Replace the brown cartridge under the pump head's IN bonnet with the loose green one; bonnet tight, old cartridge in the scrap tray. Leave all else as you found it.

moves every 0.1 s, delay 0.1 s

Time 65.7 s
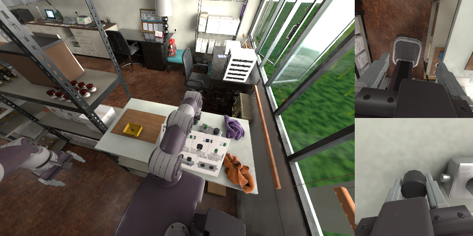C551 R535705402500600500593500463043e515598356 L380645285501600499537500593094e418553238 E431552

R516459489
R526469483
R534483477499501500500
R537494476
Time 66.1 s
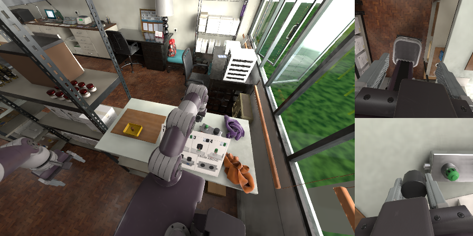C551 R545692396500600500592500462043e521587351 L380645285501600499537500593094e418553238 E431552

R534498478500501500500
R528499481
R521499485
R513499490
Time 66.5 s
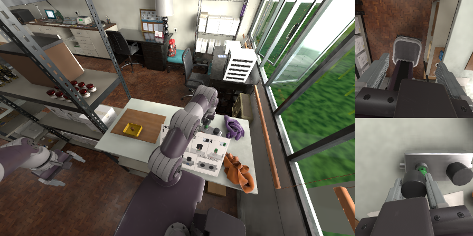C551 R557692388500600500592500461043e528587346 L379644285501600499537500593094e418553238 E431552

R507499495
R503499497
R501499498500501500500
R500499499
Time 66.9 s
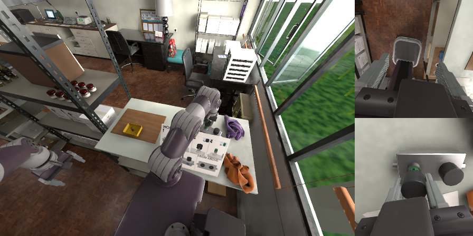C551 R559692386500600500592500460043e529587345 L380644285501600499537500593094e418553238 E431552

hold
hold
R499503499
R499508499
R500512499
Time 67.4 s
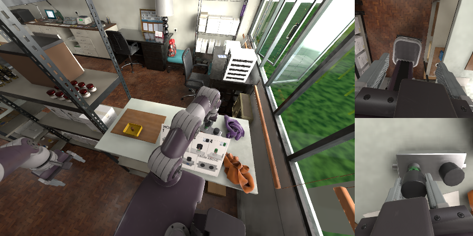C551 R559693386500600500592500460043e529588345 L380644285501600499537500593094e418553238 E431552

R500513499
R500512498
R500509499
R500506499
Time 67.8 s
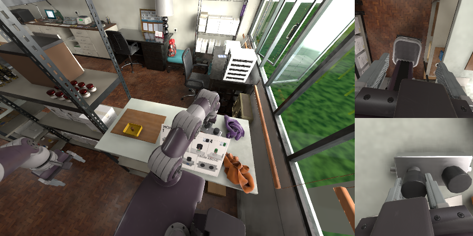C551 R559699386500600500592500460043e530592346 L380644285500600499537500593094e418553238 E431552

R500504499
R499504499
R499503499
R500501499
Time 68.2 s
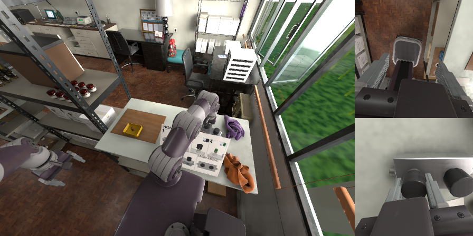C551 R559701386500600500592500460043e530595347 L380644285500600499537500593094e418553238 E431552

hold
hold
hold
R500500499500521500500
R500500499500542500500
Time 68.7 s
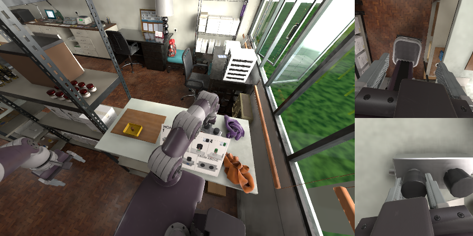C551 R559701387500600500592500460043e530595347 L380645285501600499537500593094e418553238 E431552

R500500499500550499500
R500500499500551499500
R500500499500551500500
R500500499500551500500
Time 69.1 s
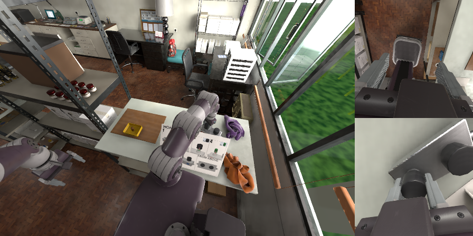C551 R559701387500600500545500411043e530595347 L380645285501600499537500593094e418553238 E431552

R500500499499551500500e502500503 Le500501501
R500500499499551500500
R500500499499551500500
R500500499499551500500
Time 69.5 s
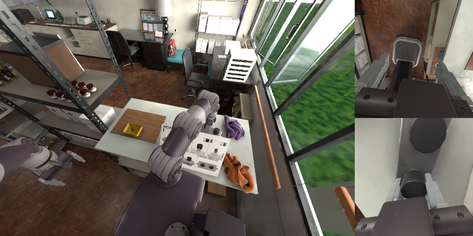C551 R559702387500600501461501408043e531594348 L380644285500600500537500593094e418553238 E431552

R500500499499551500500
R500500499499551500500
R500500499499551500500
R500500499499551500500
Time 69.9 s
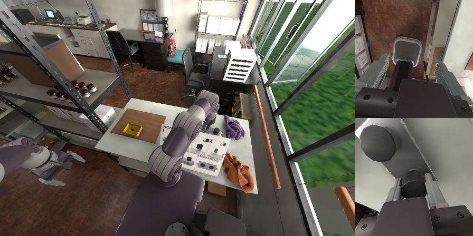C551 R559702387500600501412501453043e531594348 L380645285501600500537500593094e418553238 E431552

R500500499500551500500
R500500499500547500500
R500500499500529500500
R500500499500511500500
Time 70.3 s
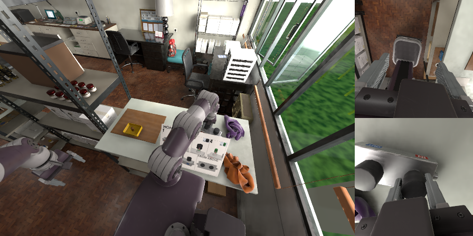C551 R559702387500600500405500530043e531594348 L380645285501600499537500593094e418553238 E431552

hold
hold
R500500499500498500514
R500500499500494500512
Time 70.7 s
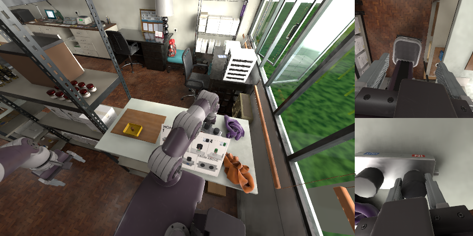C551 R559702387500600500406500535043e531594348 L380645285501600499537500593094e418553238 E431552

R500499499500476500500
R500498499500456500500
R499498499500447501500
R499499499500446501500
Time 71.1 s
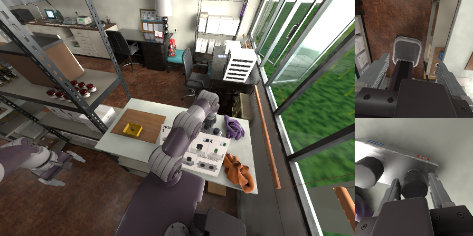C551 R559702387500600500401500490055e530595347 L380644285500600499537500593094e418553238 E431552

R500499499501446500500
R500499499501445500500
R500499499500445501500
R500499499500446501500
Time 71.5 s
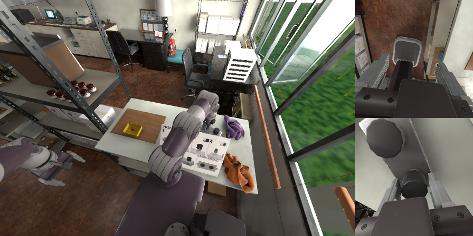C551 R559702387500600500440500420055e530595347 L380644285500600499537500593094e418553238 E431552

R500499499500446500500
R500499498500446500500
R500499498500446500500
R500499499500446501500
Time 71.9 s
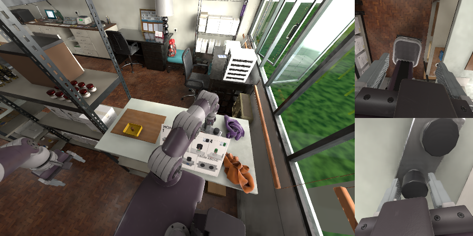C551 R559702387500600500507500400055e530595347 L380644285500600499537500593094e418553238 E431552

R499499499500446501500
R500499499501446500500
R500498499501446500500
R500499499500446500500
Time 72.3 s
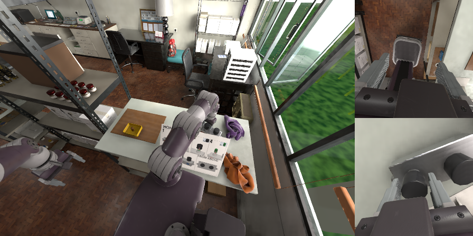C551 R559702387500600501584500446055e530594347 L380644285500600499537500593094e418553238 E431552

R500499499500446500500
R499499499500446500500
R500499499500446500500
R500499499500446500500
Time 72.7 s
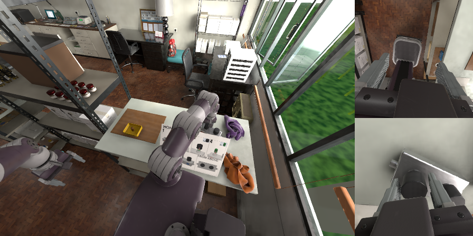C551 R559702387500600500599500514055e530595347 L380644285500600499537500593094e418553238 E431552

R500498499500446500500
R500498499500446501500
R500499499500445501500
R500499499501446500500
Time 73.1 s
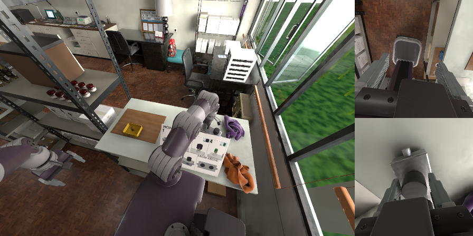C551 R559702387500600500549500587055e531595347 L380645285501600499537500593094e418553238 E431552

R499499499501446500500
R499499498501446500500
R500499499500446500500
R501498499500450500500
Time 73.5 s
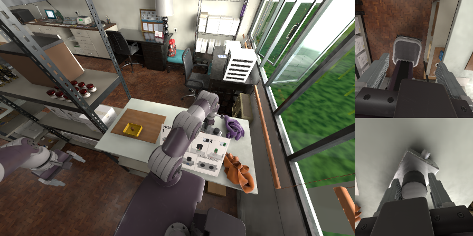C551 R559702387500600500479500598055e530595347 L380645285500600499537500593094e418553238 E431552

R500498499500468500500
hold
hold
R500499499
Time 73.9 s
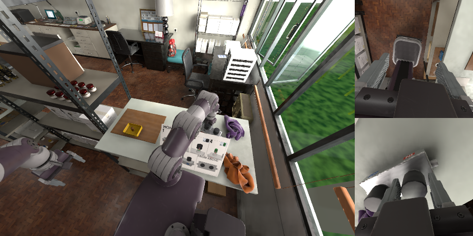C551 R559702387501600500436501576055e530595347 L380645285500600499537500593094e418553238 E431552

R500499499501500500460
R500499499501501500460
R500499499500506501460
R500499499500524500490
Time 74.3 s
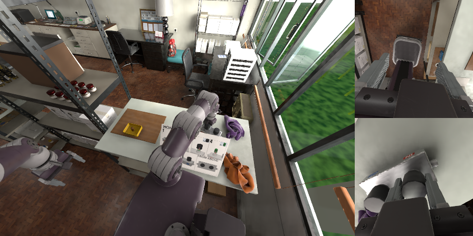C551 R559702387500600500436500577044e530594347 L380645285500600499537500593094e418553238 E431552

R500499499500544500490
R500499499500553500490
R500499499500554500500
R500499499500554500500
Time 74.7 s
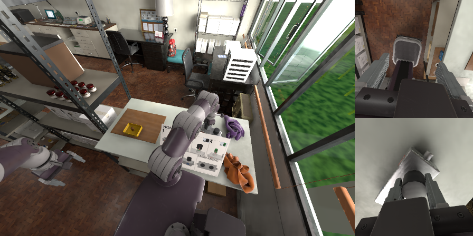C551 R559702387500600500496500600043e531595347 L380645285500600499537500593094e418553238 E431552

R500499499499554500500
R500500499499554500500
R500500499499554500500
R500500499499554500500
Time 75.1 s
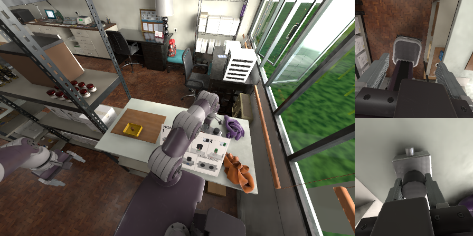C551 R559702387500600501563499578043e531595347 L380645285501600500537500593094e418553238 E431552

R500500499499555500500
R500500499499555500500
R500500499499554500500
R500500499499554500500
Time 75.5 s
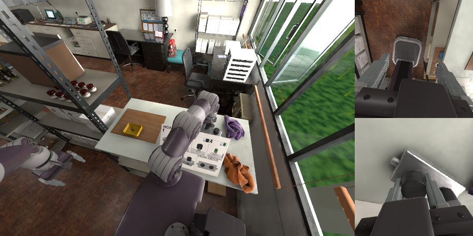C551 R559702387500600501600500497043e530595347 L380645285501600499537500593094e418553238 E431552

R500500499499554500500
R500500499499554500500
R500500499499554500500
R500500499499554500500
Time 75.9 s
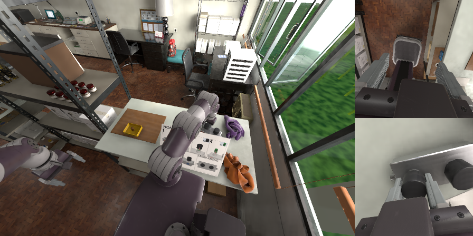C551 R559702387500600501566500425043e530595347 L380645285501600500537500593094e418553238 E431552

R500500499499555500500
R500500499499555500500
R500500499499554500500
R500500499499554500500e502500503 Le500501501
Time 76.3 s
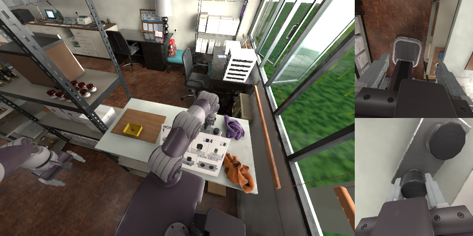C551 R559702387500600501490501401043e530595347 L380645285501600499537500593094e418553238 E431552

R500500499499554500500
R500500499499554500500
R500500499499554500500
R500500499499554500500
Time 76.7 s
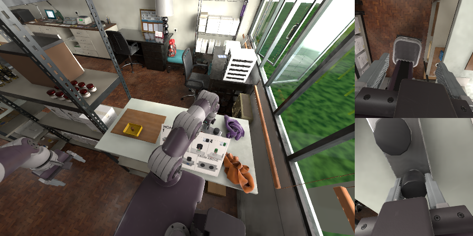C551 R559702387500600501427501432043e531595348 L380645285501600499537500593094e418553238 E431552

R500500499499555500500
R500500499500555500500
R500500499500550500500
R500500499500531500500
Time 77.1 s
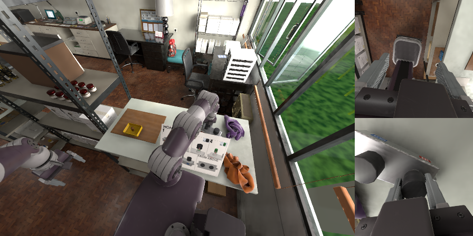C551 R559702387500600500400500507043e531595348 L380645285501600499537500593094e418553238 E431552

R500500499500511500500
hold
hold
R500500499500499500514
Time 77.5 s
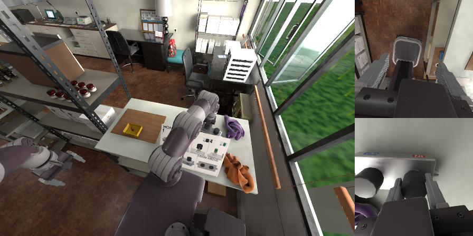C551 R559702387500600500406500534043e531595348 L380645285501600499537500593094e418553238 E431552

R500500499500495500512
R500500499500476501500
R500499499500456501500
R500498499500447500500
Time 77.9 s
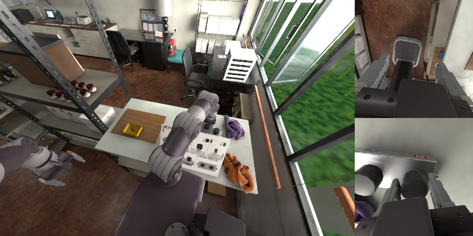C551 R559703387500600500401500510055e531595347 L380645285500600499537500593094e418553238 E431552

R499498499501446500500
R499499499501446500500
R500499499500446500500
R500499499500445500500
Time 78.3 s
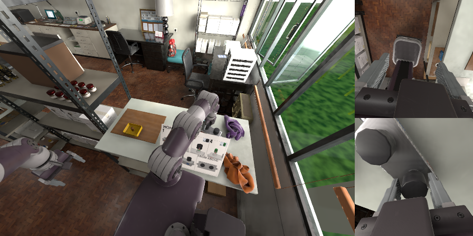C551 R559702387500600500418500442055e531595347 L380645285500600499537500593094e418553238 E431552

R500499499500445501500
R500499498500446501500
R500499498501446500500
R500498499501446500500
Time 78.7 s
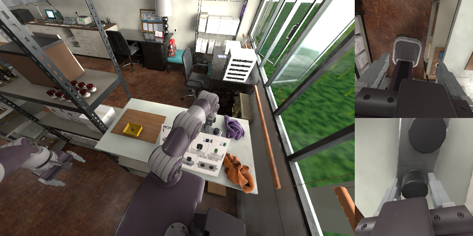C551 R559702387500600500487500401055e531595347 L380645285500600499537500593094e418553238 E431552

R499499499500446500500
R499499499500446500500
R500499499500446501500
R500499499500446501500
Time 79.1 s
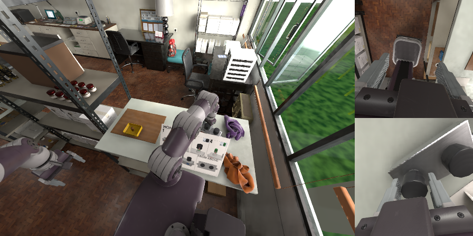C551 R559702387500600501563500423055e530595347 L380645285500600499537500593094e418553238 E431552

R500499499500446500500
R500499499500446500500
R500499499500446500500
R500499498501446500500
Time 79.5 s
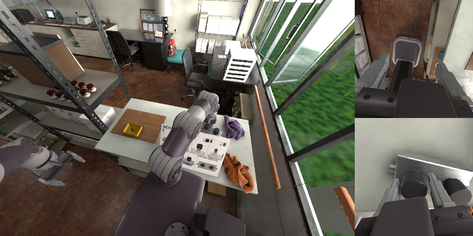C551 R559702387500600500600500504055e531595347 L380645285500600499537500593094e418553238 E431552

R499499499501445500500
R500499499500446500500
R500498499500446500500
R500499499501446500500
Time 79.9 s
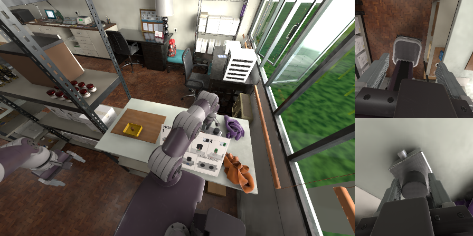C551 R559702387500600500565500576055e530595347 L380645285500600499537500593094e418553238 E431552

R500499499501446500500
R500499499500446500500
R500498499500446500500
R500499499501446500500
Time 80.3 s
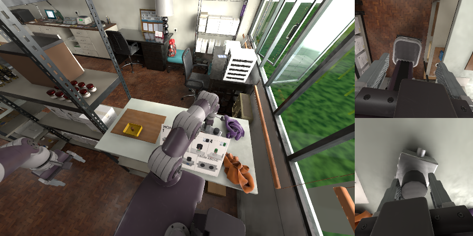C551 R559702387500600500489500599055e530595347 L380645285500600499537500593094e418553238 E431552

R500499499501449501500
R499499499500468500500
R500499499500489500500
hold
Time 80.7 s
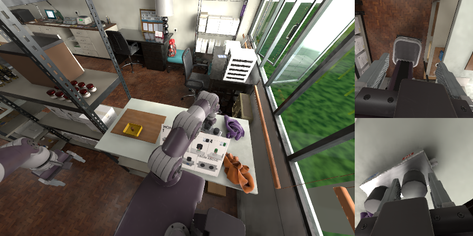C551 R559702387500600500437500577055e530595347 L380645285500600499537500593094e418553238 E431552

hold
R499499498500502500460
R499499498500506500460
R500499499500524500460
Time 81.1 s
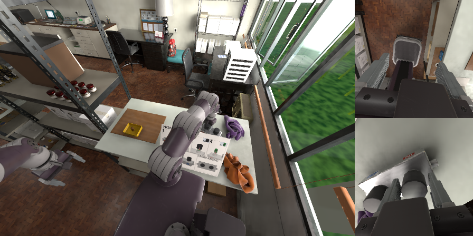C551 R559702387500600500436500577047e531595347 L380645285500600499537500593094e418553238 E431552

R500499499500544500490
R500499499500553499490
R500499499500554499490
R500499499500554500500
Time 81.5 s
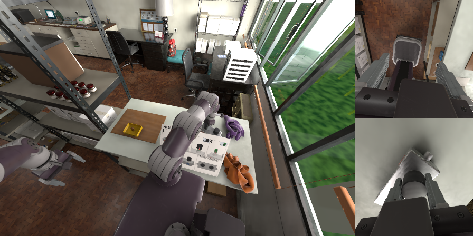C551 R559702387500600501496499600043e530595347 L380645285500600499537500593094e418553238 E431552

R500499499499554500500
R500499499499554500500
R500499499499554500500
R500499499499554500500
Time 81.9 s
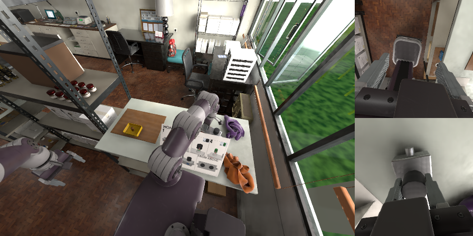C551 R559702387500600501563499578043e531595347 L380645285501600499537500593094e418553238 E431552

R500499499499555500500
R500499499499555500500
R500499499499554500500
R500499499500554500500
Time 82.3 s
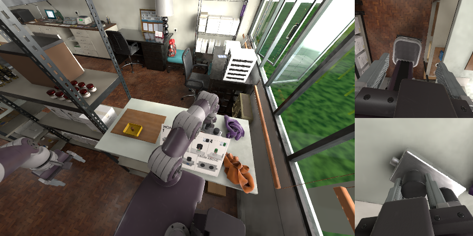C551 R559702387500600500600500497043e530595347 L380645285501600499537500593094e418553238 E431552

R500499499500554500500
R500499499500554500500
R500499499500554500500
R500499499500555500500
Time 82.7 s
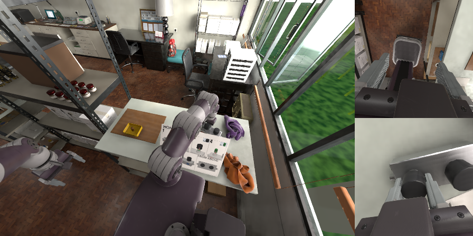C551 R559703387500600500566500425043e530595347 L380645285501600499537500593094e418553238 E431552

R500499499500555500500
R500499499499554500500
R500499499499554500500
R500499499499554500500
